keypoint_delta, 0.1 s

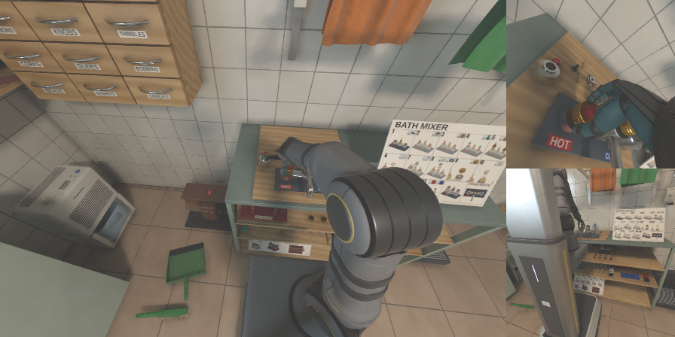R 134 550 460, 0 100 -1, 38 1 92, 48, tips 13 9 105, 18 69 105, 4 69 105. Base. Camera 1406, 0 77 63, 100 0 0

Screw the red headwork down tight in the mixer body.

R500500499518501492480500511t500499500i500501500m500500500 B500500500
